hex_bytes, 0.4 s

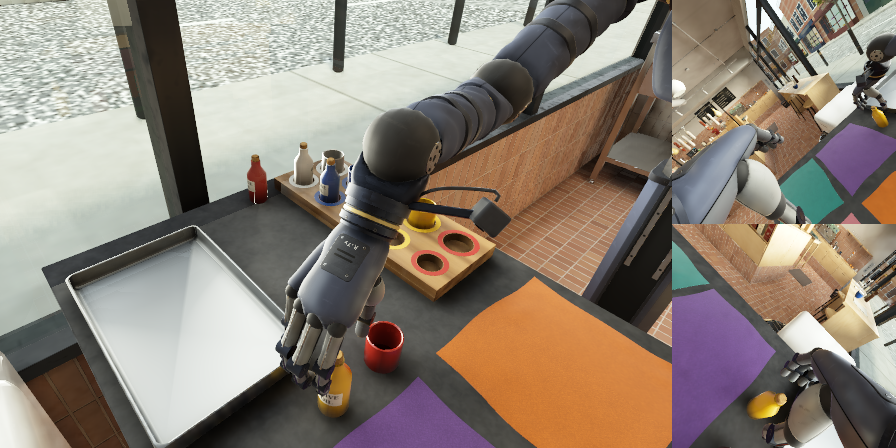R 22 374 269, 0 100 1, -58 1 -81, 67, tips 15 6 125, 21 88 126, 4 88 125, -13 89 122, -27 87 110. L 426 157 180, -37 91 -20, 79 42 44, 96, tips 15 12 123, 21 -106 124, 4 -106 125, -13 -107 122, -28 -104 102. Base. Camera 479, 3 60 80, 100 -4 0

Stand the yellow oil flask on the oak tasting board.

7F67FC8568008008004BA800800800800800800800800800800800800800800800800800800800800800000800800800800800800800800800800800800800800800800800800
